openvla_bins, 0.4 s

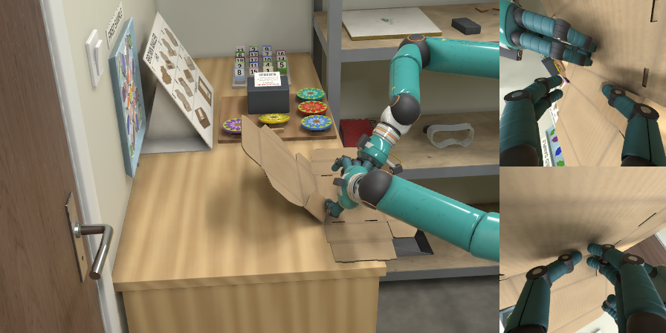R 216 59 1494, -59 81 -4, 29 16 -94, 6, tips 0 -9 143, 12 15 144, -12 13 146. L 186 43 1431, -21 0 98, -32 94 -7, 59, tips 0 38 146, 12 -38 146, -12 -38 146. Base. Camera 801, -4 -88 -48

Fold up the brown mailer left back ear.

128 128 128 128 129 126 23 128 128 128 128 128 128 128 128 128 136 133 91 138 131 127 120 128 128 127 128 128 128 128 128 128 128 128 128
